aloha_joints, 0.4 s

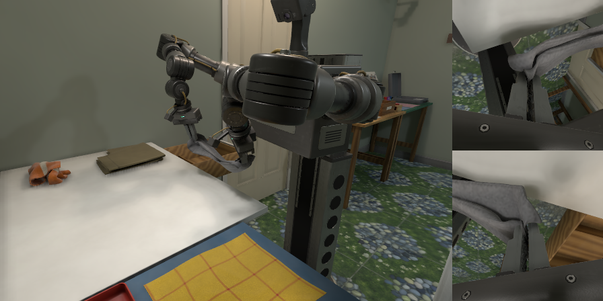R joints 121 39 -116 137 -70 30 -37, 331 -267 943, -29 -5 -96, 63 -76 -15, 5. L joints 98 22 -89 137 -57 17 19, 276 34 943, -36 -36 -86, -14 -89 43, 5. Torso joints 657. Base. Camera 686 685 1235, -44 -83 -33, -88 47 0
[1.716, 0.378, -1.553, 2.387, -0.998, 0.298, 0.334, 0.04, 2.116, 0.674, -2.030, 2.384, -1.230, 0.515, -0.642, 0.05, 0.657, 0.000, 0.000, 0.000]

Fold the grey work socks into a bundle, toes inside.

[1.604, 0.516, -1.645, 2.263, -1.032, 0.301, -0.077, 0.04, 1.969, 0.582, -2.044, 2.327, -1.173, 0.353, -0.504, 0.00, 0.658, 0.000, 0.000, 0.000]
